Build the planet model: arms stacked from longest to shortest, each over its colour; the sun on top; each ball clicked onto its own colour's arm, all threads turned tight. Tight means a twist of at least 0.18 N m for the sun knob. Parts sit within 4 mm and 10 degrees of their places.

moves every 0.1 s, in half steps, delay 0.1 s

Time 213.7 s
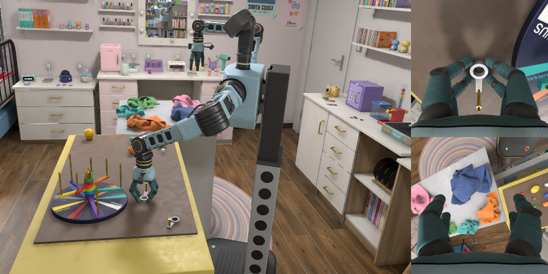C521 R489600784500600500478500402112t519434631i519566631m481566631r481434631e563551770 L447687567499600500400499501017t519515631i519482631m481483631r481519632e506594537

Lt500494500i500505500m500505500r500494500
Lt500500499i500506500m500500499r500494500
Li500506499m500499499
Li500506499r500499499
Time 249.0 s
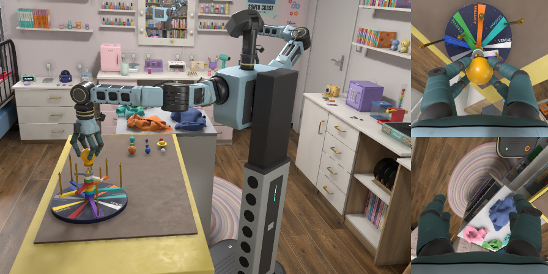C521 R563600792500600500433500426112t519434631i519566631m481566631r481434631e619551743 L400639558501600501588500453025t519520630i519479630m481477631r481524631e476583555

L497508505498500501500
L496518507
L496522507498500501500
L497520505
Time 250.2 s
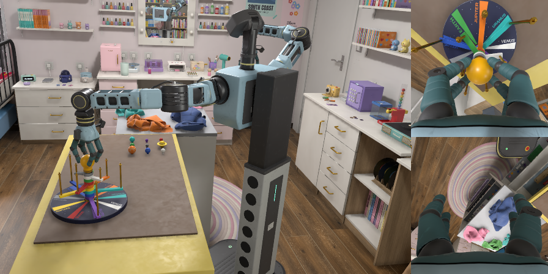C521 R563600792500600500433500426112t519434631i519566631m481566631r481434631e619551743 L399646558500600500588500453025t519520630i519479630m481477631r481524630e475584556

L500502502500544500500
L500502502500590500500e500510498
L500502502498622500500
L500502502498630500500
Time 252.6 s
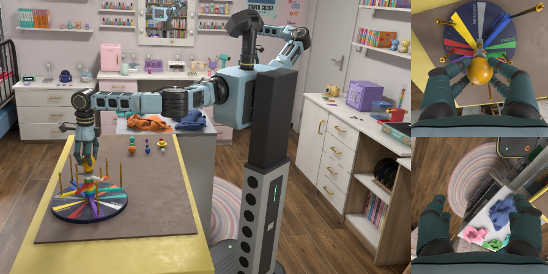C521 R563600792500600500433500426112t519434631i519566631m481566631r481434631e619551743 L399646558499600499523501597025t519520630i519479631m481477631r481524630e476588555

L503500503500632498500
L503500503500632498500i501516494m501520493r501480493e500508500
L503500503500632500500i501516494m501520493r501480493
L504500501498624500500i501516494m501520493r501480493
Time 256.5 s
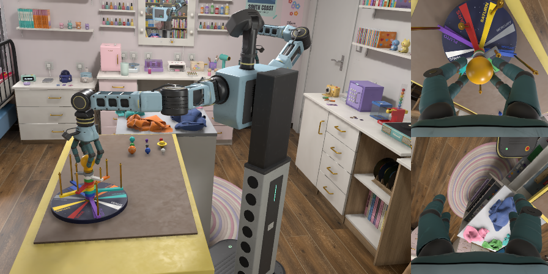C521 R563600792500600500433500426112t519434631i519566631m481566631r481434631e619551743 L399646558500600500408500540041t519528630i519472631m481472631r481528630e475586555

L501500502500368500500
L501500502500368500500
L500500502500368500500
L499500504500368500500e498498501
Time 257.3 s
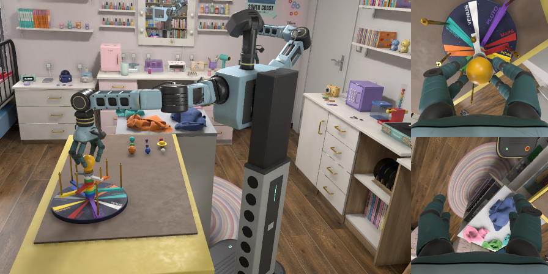C521 R563600792500600500433500426112t519434631i519566631m481566631r481434631e619551743 L399646558500600500464500407041t519528630i519472631m481472631r481528630e475584556

L499500504500370500500
L500500502500368500500
L501500502500368500500e500500500
L501500502500368500500
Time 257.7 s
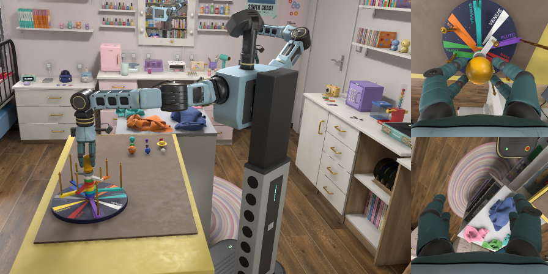C521 R563600792500600500433500426112t519434631i519566631m481566631r481434631e619551743 L399646558500600500542500409041t519528630i519472631m481472631r481528630e475583556

L501500504500372500500
L499500504500404500500
L499500504500448500500
hold
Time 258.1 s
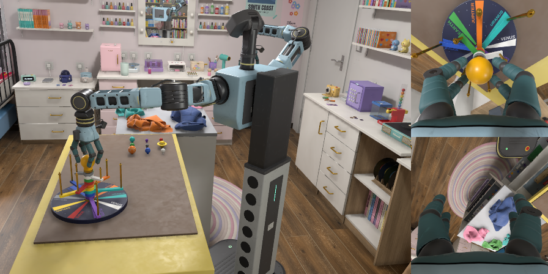C521 R563600792500600500433500426112t519434631i519566631m481566631r481434631e619551743 L399646558500600500587500450041t519528630i519472631m481472631r481528630e475582556

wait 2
Lt500498500i500503500m500503500r500498500
Lt500496500i500505500m500505500r500496500
hold
Lt500496500i500505500m500505500r500496500
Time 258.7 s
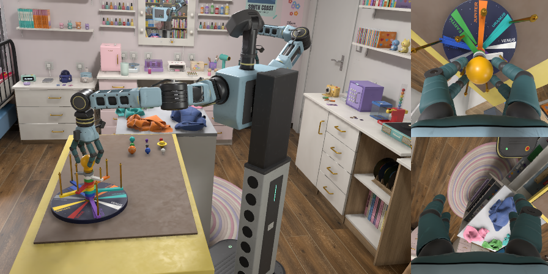C521 R563600792500600500433500426112t519434631i519566631m481566631r481434631e619551743 L399646558500600500587500451035t519526630i519475631m481475631r481526630e475582556

Lt500496501i500500501m500505500r500496501
Lt500499501i500499500m500499500r500501501
Lt500497499i500507498m500506498r500494499
Lt500493497i500516495m500514496r500487496
L501500504500502500500t500490496i500519494m500518494r500483494
L501500502500536500500
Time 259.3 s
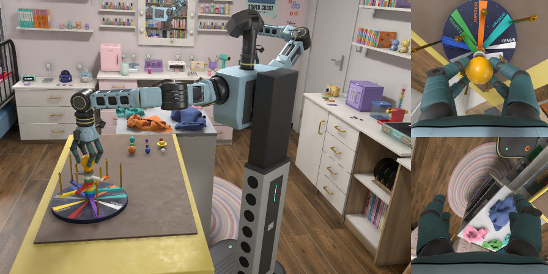C521 R563600792500600500433500426112t519434631i519566631m481566631r481434631e619551743 L399646558500600500587500451029t519522630i519478631m481478631r481523631e475582556

L501498502500578500500r500484495e500510498
L501498502500612500500m500516495
L501498504498626500500t499490497i500518494m500518494r500483494
L501498504498632500500
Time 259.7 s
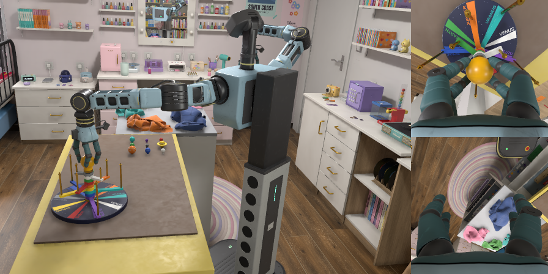C521 R563600792500600500433500426112t519434631i519566631m481566631r481434631e619551743 L399646558500600501555500417028t519522630i519478631m481478631r481522630e475583556

L501498504498632500500e498510500
L501498502500632500500
L501498502500632500500
L501498502500632500500
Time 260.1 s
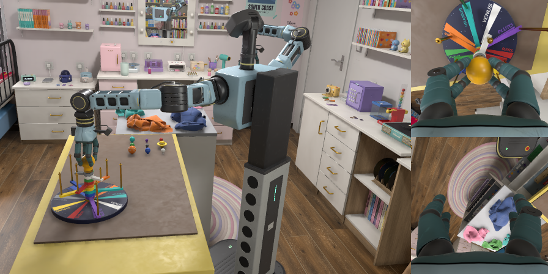C521 R563600792500600500433500426112t519434631i519566631m481566631r481434631e619551743 L399646558500600500478500402027t519522630i519478631m481478630r481522630e475584556

L501498502498632500500e502508499
L501498502500630502500
L501498502500632502500
L501498502500632500500
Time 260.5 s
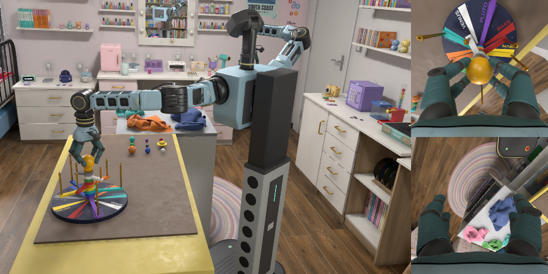C521 R563600792500600500433500426112t519434631i519566631m481566631r481434631e619551743 L399646558500600500415500448027t519522630i519478631m481478631r481522630e475585555

L501498504498632500500e498508500
L501498504498630500500
L501498504500632502500
L501498504500632502500e500508498
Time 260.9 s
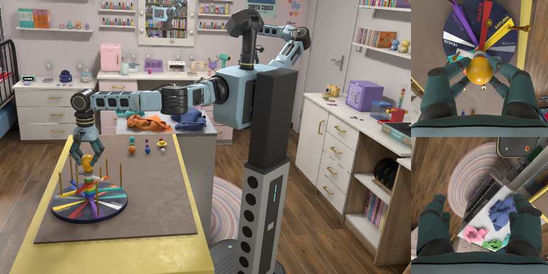C521 R563600791500600500433500426112t519434631i519566631m481566631r481434631e619551743 L399647558500600499403500525027t519522630i519478631m481479630r481522630e475586555

L501498504500632500500
L501498504500632500500
L501498504500632500500
L501498504500632500500e498508500
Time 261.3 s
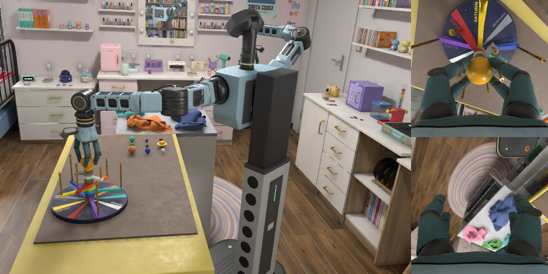C521 R563600791500600500433500426112t519434631i519566631m481566631r481434631e619551743 L399647558500600500451500587027t519522630i519478631m481479630r481522630e475586555

L501498504500630500500
L501498504500630500500
L501498504500632500500
L501496504500632500500e498510500
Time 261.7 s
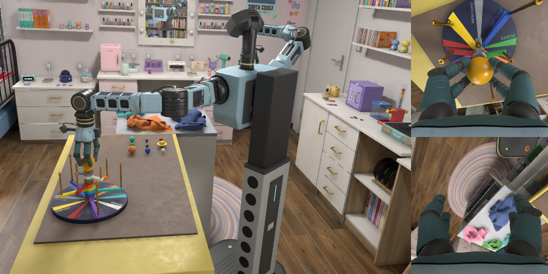C521 R563600791500600500433500426112t519434631i519566631m481566631r481434631e619551743 L399647558500600500528500596027t519522630i519478631m481479631r481522630e475587555

L501496504500632500500
L501496504500632500500
L501496504500628500500
L501496504500596500500
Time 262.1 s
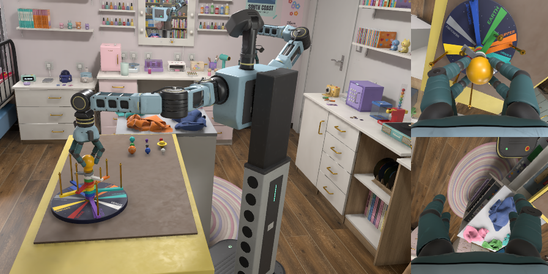C521 R563600791500600500433500426112t519434631i519566631m481566631r481434631e619551743 L399647558500600500589500546027t519522630i519478631m481479631r481522630e476588555

hold
L501496502500518500500
hold
hold
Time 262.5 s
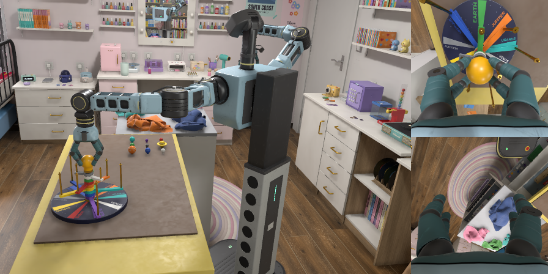C521 R563600792500600500433500426112t519434631i519566631m481566631r481434631e619551743 L399647558500600500599500515027t519522630i519478631m481479631r481522630e476588555

Lt500492498i500515495m500515495r500485495
Lt500497499i500506498m500506498r500493498
Lt500501500i500499500m500499500r500501500
Lt500503500i500497500m500497500r500503500
L501498504t500504500i500496500m500496500r500504500
hold
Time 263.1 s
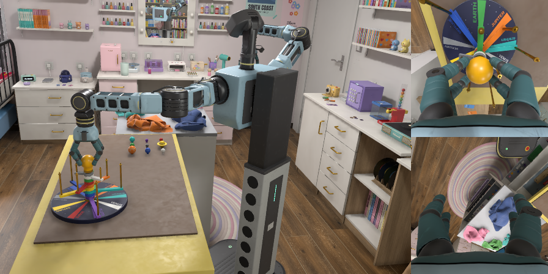C521 R563600792500600500433500426112t519434631i519566631m481566631r481434631e619551743 L399646558500600500599500515034t519525630i519475631m481475631r481525631e476588555

hold
Lt499500500
L499500504500498498500i500499500m500499500
L501500502500464498500t500501500m500498500e500508500
L501500502500420500500i500499500r500501500
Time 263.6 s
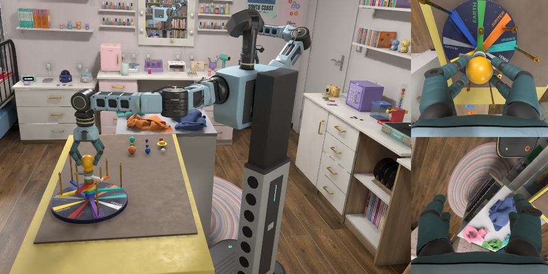C521 R563600792500600500433500426112t519434631i519566631m481566631r481434631e619551743 L399646558500600500599500517037t518527630i519473631m481473631r481527631e475588555

L501500502500386500500t500501500i500499500
L501500504500372500500t500501500
L499500504500370500500t500501501e500500500
L499500504500368500500
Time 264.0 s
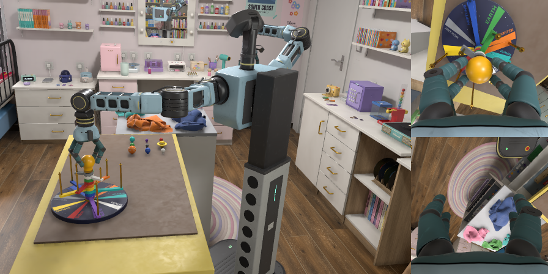C521 R563600792500600500433500426112t519434631i519566631m481566631r481434631e619551743 L399646558500600501567500574039t519528630i519472631m481472631r481528631e475587555

L499500504500368500500
L501500502500368500500e500498500
L501500502498370500500
L501500504500370500500
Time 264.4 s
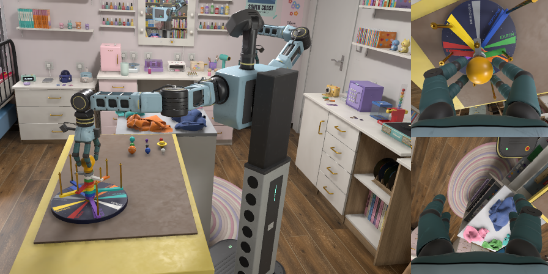C521 R563600792500600500433500426112t519434631i519566631m481566631r481434631e619551743 L399646558500600501493499600040t519529631i519472631m481472631r481528631e476587555

L501500504500368500500e500498500
L501500504500368500500
L499500504500368500500
L499500504500370500500e496500501
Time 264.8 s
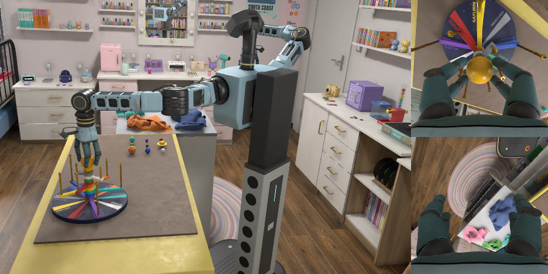C521 R563600792500600500433500426112t519434631i519566631m481566631r481434631e619551743 L399646558499600500424500565040t519529631i519472631m481472631r481528631e476586555

L499500504500368500500
L501500504500368500500
L501500504500368500500e496498501
L501500502500370498500
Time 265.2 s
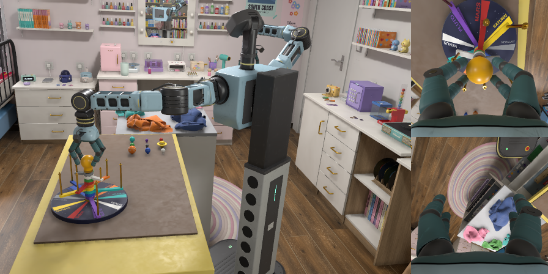C521 R563600792500600500433500426112t519434631i519566631m481566631r481434631e619551743 L399646558499600500401499490040t519529631i519472631m481472631r481528631e476585555

L500500502500370498500
L499500504500368498500e495498503
L501500504500368500500
L501500504500368500500
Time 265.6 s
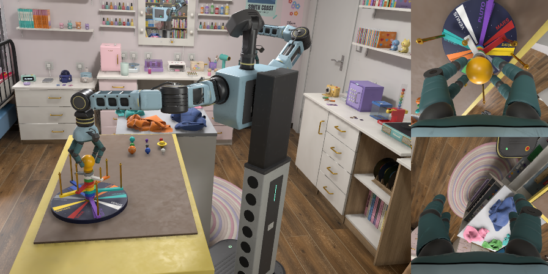C521 R563600792500600500433500426112t519434631i519566631m481566631r481434631e619551743 L399646558500600500438500421040t519529631i519472631m481472631r481528631e475584556

L501498502500368500500e498502500
L500500502500368500500
L499500504500370500500
L499500504500370498500
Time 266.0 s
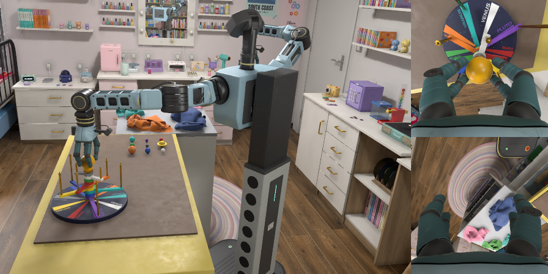C521 R563600792500600500433500426112t519434631i519566631m481566631r481434631e619551743 L399646558500600500514500401040t519529631i519472631m481472631r481528631e475584556

L501500504500368498500
L501500504500370500500e498496501
L501500502500404500500
L500500502500448500500
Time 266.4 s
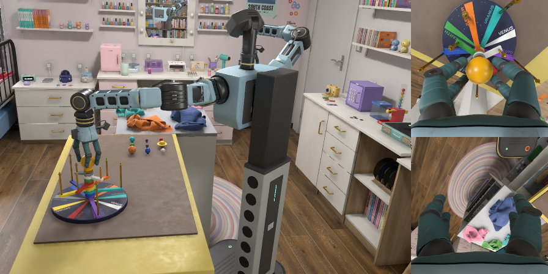C521 R563600792500600500433500426112t519434631i519566631m481566631r481434631e619551743 L399646558500600500580500440040t519529631i519472631m481472631r481528631e475583556

hold
L499500504
hold
Lt500496500i500503500m500503500r500497500
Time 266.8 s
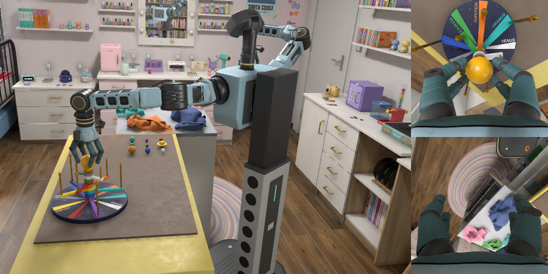C521 R563600792500600500433500426112t519434631i519566631m481566631r481434631e619551743 L399646558500600501588500452040t519528631i519472631m481472631r481528631e475583556

Lt500495500i500504500m500504500r500496500
Lt500495500i500504500m500504500
Lt500495500i500504500m500504500r500496500
Lt500500499i500504500m500499500r500496500
Li500499500m500499500
Lt500495499i500506499m500507499r500495499
Lt500489497i500513496m500515496r500488496
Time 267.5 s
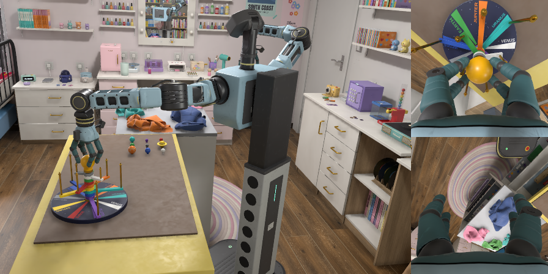C521 R563600792500600500433500426112t519434631i519566631m481566631r481434631e619551743 L399646558500600501587500451031t519524631i519476631m481475631r481523631e475582556

L501500504500504500500t500488497i500516495m500516495r500486495
L501500504500536500500t500490497i500513496m500513496r500488496
L501498504500580500500
L501498504500612500500t499491498e500512498
L501498504500628500500t499490498i500515496m500515496r500486496
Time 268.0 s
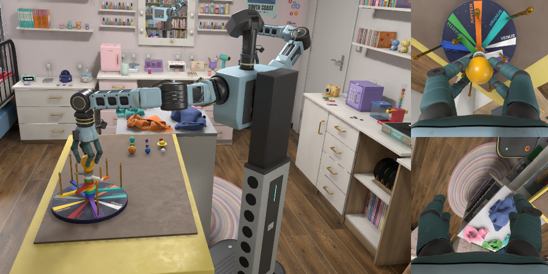C521 R563600791500600500433500426112t519434631i519566631m481566631r481434631e619551743 L399646558501600501570500429029t519522630i519477631m481477631r481522630e475583556

L501498504500630502500t499489497i500517494m500517495r500484495
L501498504500632502500t500487496i500519494m500519494r500482494
L501498504500632502500e500510498
L501498504498632500500r500483494
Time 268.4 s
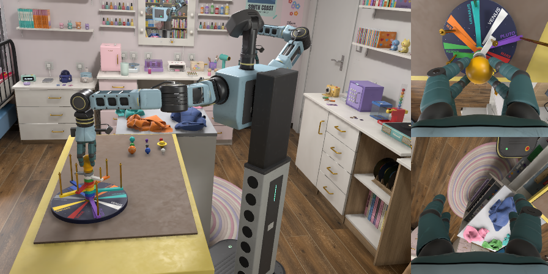C521 R563600791500600500433500426112t519434631i519566631m481566631r481434631e619551743 L399646558500600500498500400028t519522631i519478631m481477631r481522630e475584556

L501498504498632500500t499488496
L501498504498632500500
L501498504500632500500e502508499
L501498504500632500500
